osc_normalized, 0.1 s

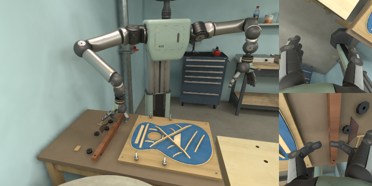R 321 -385 70, -4 -11 -99, -40 -91 11, 18, tips 0 -19 129, 23 102 130, 0 17 130, -23 103 129. L 371 414 276, -1 1 -100, 0 -100 -1, 126, tips 0 76 145, 23 -74 147, 0 -74 147, -23 -74 147. Base. Camera 1226 -391 670, -90 15 -41, 17 98 -3

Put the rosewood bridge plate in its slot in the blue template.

[-0.061, -0.090, 0.018, 0.017, -0.007, 0.011, 0.36, 0.000, -0.017, -0.003, 0.000, 0.000, 0.000, 0.000, 0.016, 0.000, 0.000, 0.000, 0.000, -0.002, -0.001, 0.001, 0.000, 0.000, 0.000, -1.00, 0.000, 0.000, 0.000, 0.000, 0.000, 0.000, 0.000, 0.000, 0.000, 0.000, 0.000, 0.000, 0.000, 0.000, 0.000]
